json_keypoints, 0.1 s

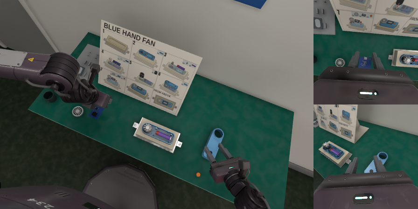R 414 -292 119, 67 47 -57, 57 -82 0, 48. L 427 179 133, 34 -1 -94, -2 -100 0, 39. Base. Camera 227 -87 776, 38 9 -92, 38 -92 6
{"right": {"points": [333.5, -348.7, 187.2, 394.6, -264.2, 118.9, 433.5, -319.5, 118.7]}, "left": {"points": [385.8, 180.2, 246.1, 426.2, 149.5, 133.4, 427.4, 208.6, 133.2]}, "base": [0.0, 0.0, 0.000]}

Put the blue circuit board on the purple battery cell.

{"right": {"points": [333.6, -348.7, 186.9, 394.7, -264.1, 118.7, 433.5, -319.4, 118.4]}, "left": {"points": [385.0, 155.5, 243.9, 420.4, 121.1, 131.2, 430.2, 174.8, 131.1]}, "base": [0.0, -0.1, 0.000]}
